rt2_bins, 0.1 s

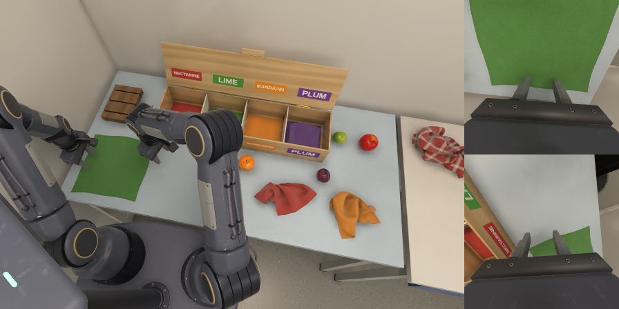R 406 109 131, 0 -1 -100, -95 30 0, 46. L 373 410 40, 0 0 -100, -100 -3 0, 46. Base. Camera 40 -208 1003, 42 8 -90, 18 -98 0

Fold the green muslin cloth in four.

0 125 142 123 128 128 139 149 128 128 126 128 128 128 148 128 128 128
